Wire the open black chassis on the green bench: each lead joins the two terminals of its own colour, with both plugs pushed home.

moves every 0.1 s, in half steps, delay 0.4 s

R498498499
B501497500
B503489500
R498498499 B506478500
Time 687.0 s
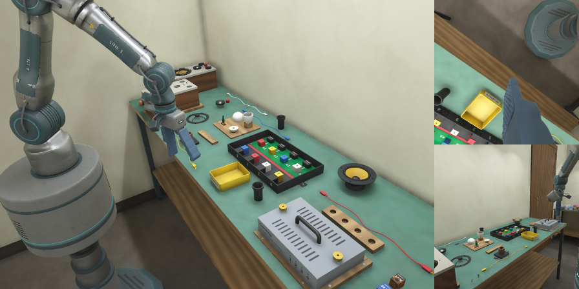C531 R452636475499600500425499566090e382508487

B509466500
B512456500
B515448500
B517441501
B518436501
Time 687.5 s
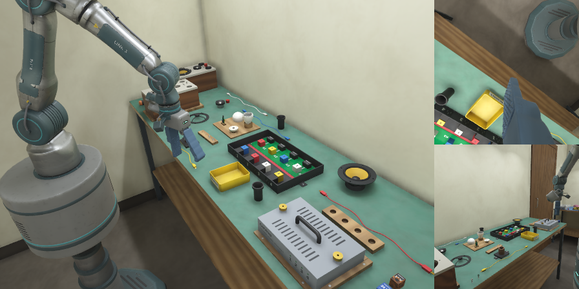C531 R457636472499600500425500566090e386508485

B518433500
B518433500
B518434500
B517438501
B516443500
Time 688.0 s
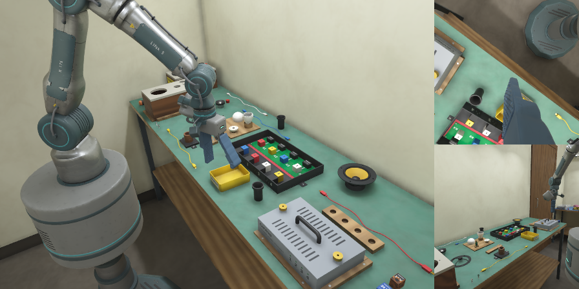C531 R485636460499600500425499566090e411508473

B514451500
B511460500
B508470500
B505481500
hold
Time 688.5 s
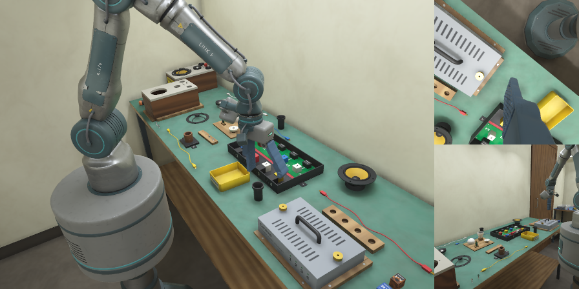C531 R515636445499600500425499566090e442508458

hold
hold
hold
hold
hold
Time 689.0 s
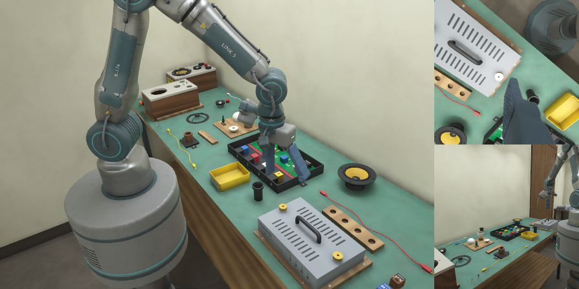C531 R525636440499600500425499566090e454508452

hold
R499496502
R514496509500502500500
R530496518501504503497
R545500530503514509500
R552504534506524515493
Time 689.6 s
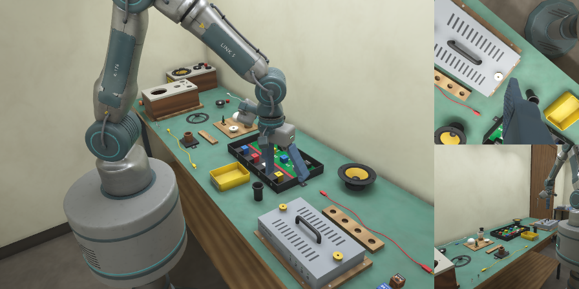C531 R525636440499600500425499566090e454508452

R555508537508536521500
R553512537511542525495
R549516537512546527500
R546518534512548527496
R544518533511550529500
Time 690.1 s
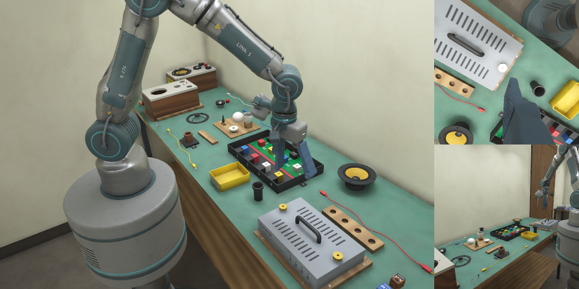C531 R534636446493600502432493573083e464513453

R542520533511550529495
R542522533512548527500
R540524532512548527496
R539524530512548527500
R537526529513550530495
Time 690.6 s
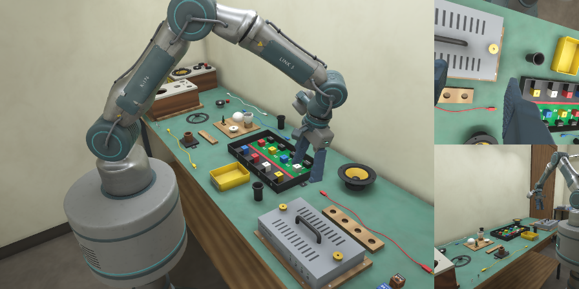C531 R547641455472594518471474592074e485528451

R537528529514550528500
R537532529512548527495
R539534528512548527500
R539538528511550529496
R537542527511550529500
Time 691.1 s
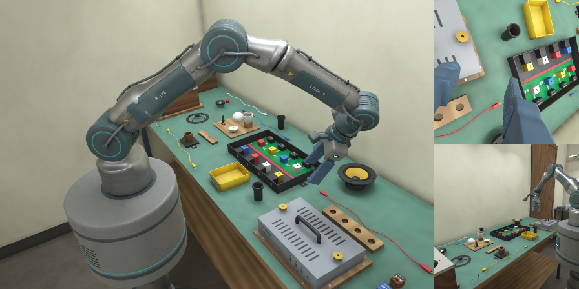C531 R558647463462582542521464591060e500547447

R535546526512548527496
R534552524510546527500
R535556522509542524500
R530558518507532517500
R522558516506520508500
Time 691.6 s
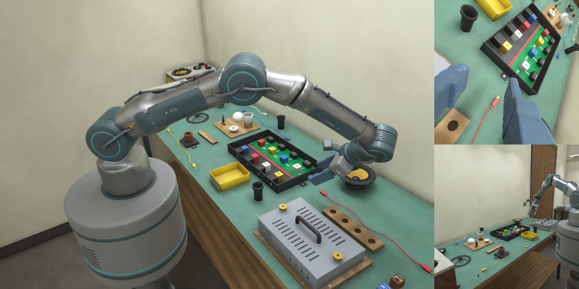C531 R569657471465567565566468568051e509566442

R513546511503510503500
R506530506
R501514503
hold
hold
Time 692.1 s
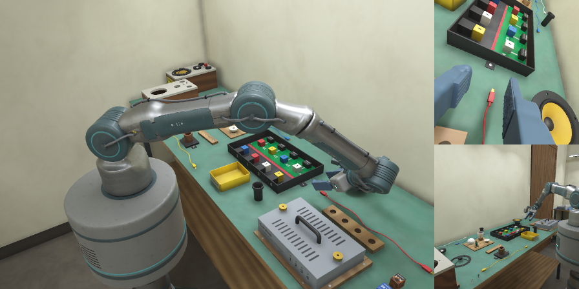C531 R577672476476556579588479542047e514584440

hold
hold
hold
R494494500
R494492500
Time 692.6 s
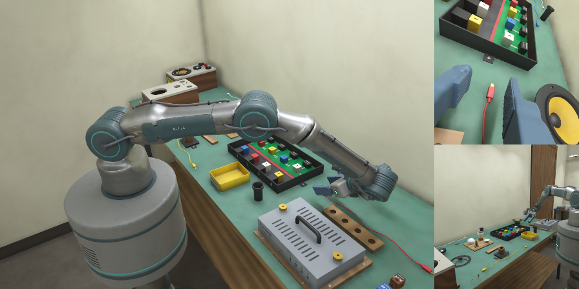C531 R579677477477556580589479540047e515588440

hold
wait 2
R492512506500498500489
R489526515500494500478
R485540520500492500500
R487542521499492497478
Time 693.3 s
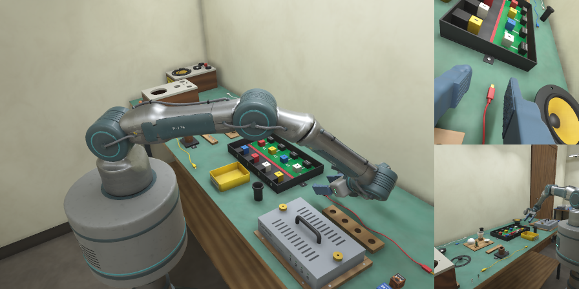C531 R578676477477556580589479540047e515587440

R489538515499494497500
R492528510
R494522506
R494518504500500500500
R495510503
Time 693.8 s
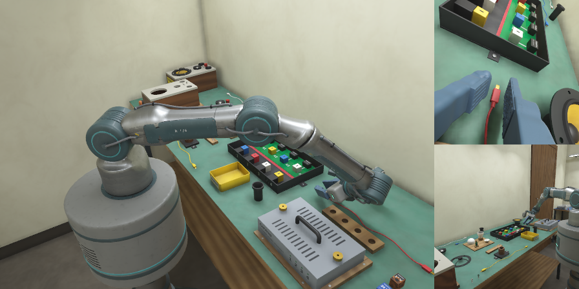C531 R576685481473556578587479545022e516593442

hold
hold
R497506501501500498496
R497504501501500498478
hold
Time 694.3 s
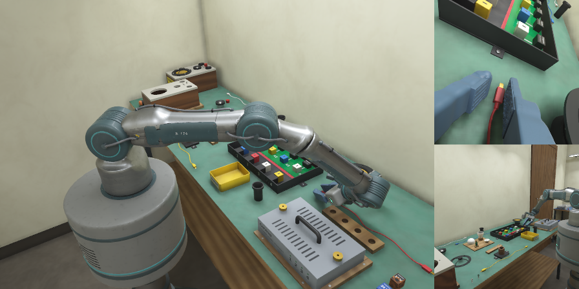C531 R575689482472556578586479546022e516598443

hold
hold
hold
hold
hold
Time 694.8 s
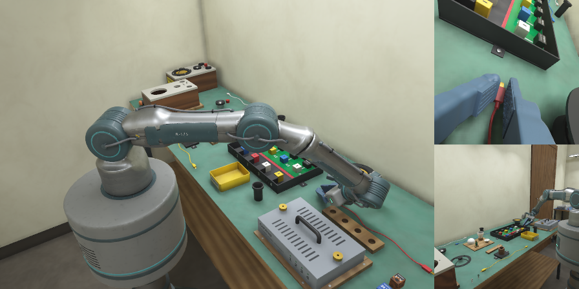C531 R575690482472556578586480546010e516599443

hold
R498480499
R499458496
R508434477
R516424459494500498500
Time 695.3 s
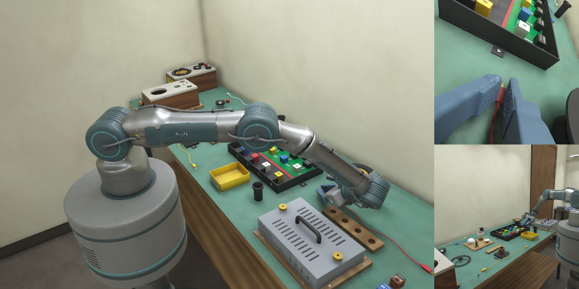C531 R575690482472556578586479546009e516598443

R526422439484502492500
R534424429473502487500
R538426422462504481500
R542430419455504477500
R545434416449504475500
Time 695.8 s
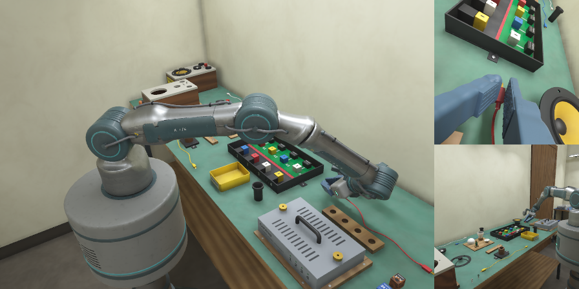C531 R578677476473559576586479546009e515591441

R543436413446504474500
R545438414444506473500
R543438415444506471500
R545438416444506473500
R543438413442506472500
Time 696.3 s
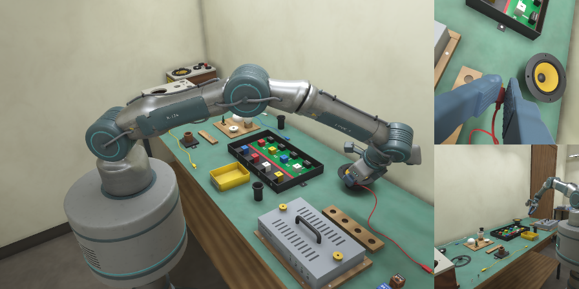C531 R590660455489585551584481551009e511571440

R546436412442506472500
R544432411444504473500
R543428413446504474500
R543426413447506474500
R542420419453506476500
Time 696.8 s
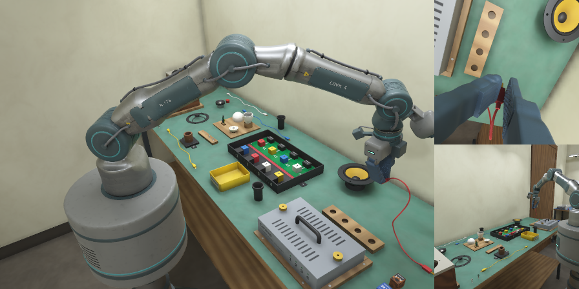C531 R602645433513599505583486554009e504553444

R537414428462504481500
R523412451475502487500
R511416474485500493500
R501428492
R498446499
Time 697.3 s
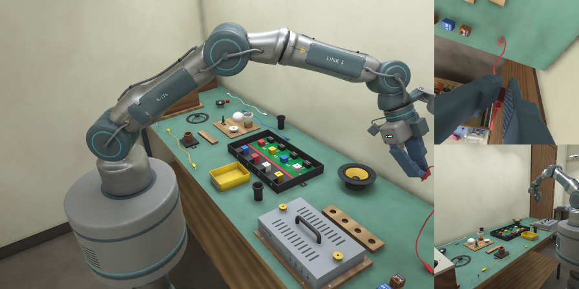C531 R614626411533587463583492556009e500547448

R498470499
hold
hold
hold
hold
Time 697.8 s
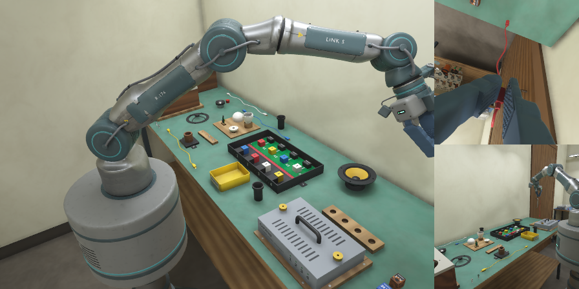C531 R617609406537582455582494556009e499545448

hold
hold
R494494504
R494492511
R493488521500496500500
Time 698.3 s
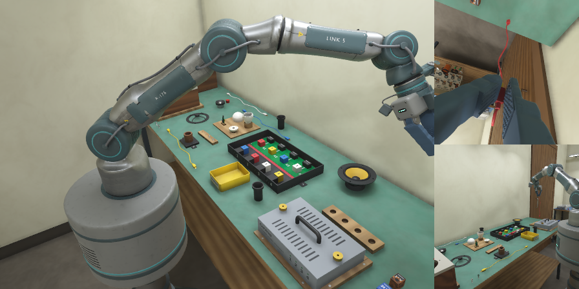C531 R617609406537582455582494556009e499545448

R492488531500494500500
R489484541500492500500
R487480551500490500500
R488476561500488500500
R489474572500484500500
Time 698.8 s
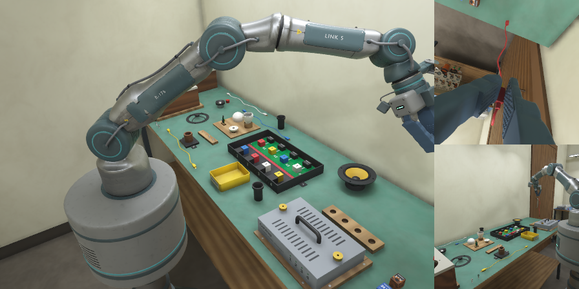C531 R617607409537582456581494558009e498544449

R485472584502482501500
R484470594503480499500
R484468600503478499500
R483470604500476500500
R484474606500474500500
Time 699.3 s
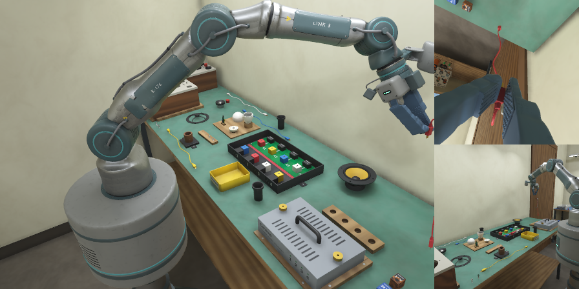C531 R615603425542581460575494566009e493537454

R483476608500474500500
R484478606502474501500
R483482608502474501500
R483486608502474501500
R483490610502476501500
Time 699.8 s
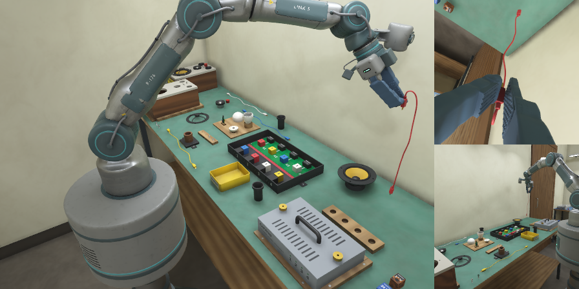C531 R611596451550581470559494580009e485528463

R483496608502476501500
R481500608500476500500
R480508605500478500500
R479514601500482500500
R479526594502484501500
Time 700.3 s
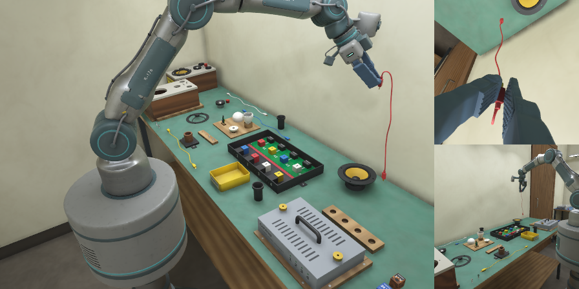C531 R607593479555582482540493591009e479524471

R480532586503486499500
R479536577503488499500
R477536570500490500500
R474540561500494500500
R469542555500496500500
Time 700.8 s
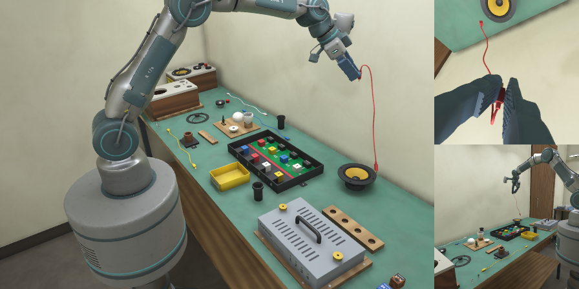C531 R603598505557582491524494597009e477524479

R464544545
R462542540
R458540537
R455538534
R449538534502502501500
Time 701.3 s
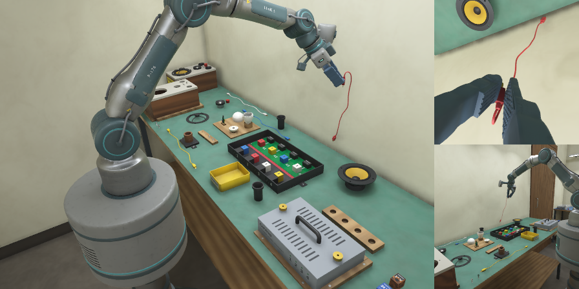C531 R597609522558582495518494598009e477526486

R444540534502504501500
R441544539500508500500
R442546542500510500500
R441548544500514500500
R439550543500516500500
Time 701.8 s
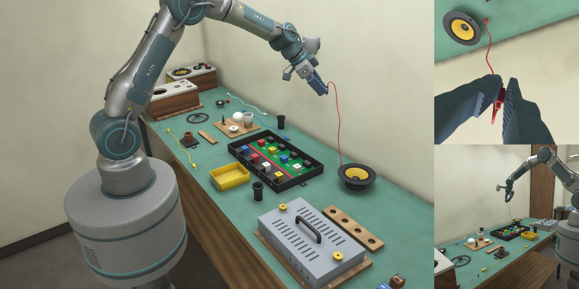C531 R586620531558582495519493598009e474525491

R436554546500520500500
R438558547500524500500
R440562548499528502500
R442564548499532502500
R441562546500534500500
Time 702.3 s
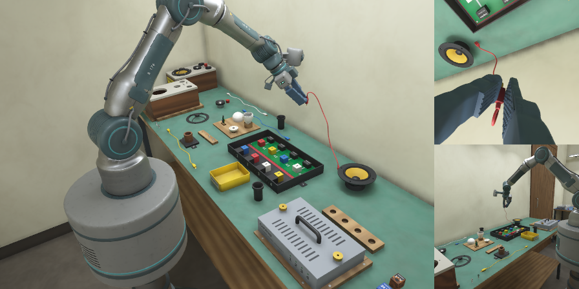C531 R571633542557581488530493595009e470527499

R439564543500534500500
R437564543502534501500
R436564540502534501500
R435562537500528500500
R433562537500520500500
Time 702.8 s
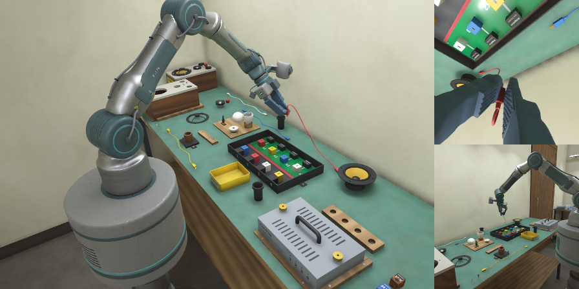C531 R556649554551581473555494584009e470537514

R436562534500512500500
R443560527
R458552518
R475540511502500501500
R490522505
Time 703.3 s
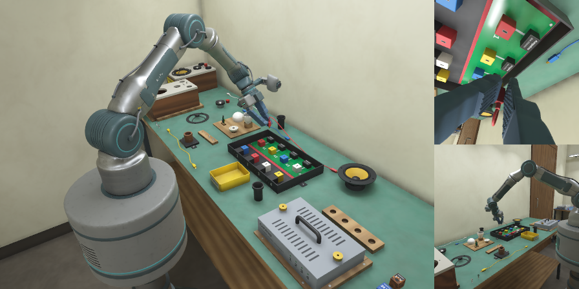C531 R539666564543581461573493568009e468551529

hold
R499498497
hold
hold
hold
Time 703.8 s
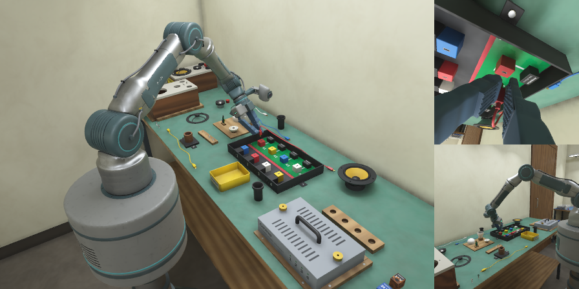C531 R532677568543581461574493567009e466558535

R501498496
R503498497
hold
hold
hold
